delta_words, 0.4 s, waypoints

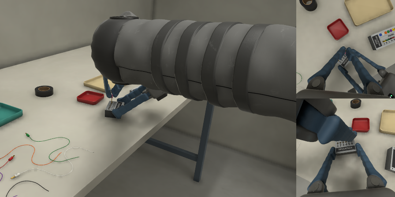R -56 409 837, -77 64 6, 8 0 100, 69. L -89 369 859, -20 88 43, 90 0 43, 3. Camera 433, 3 41 91, 100 -8 0

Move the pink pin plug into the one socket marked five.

R down 1 tipaway 0 close 10 L down 11 close 3
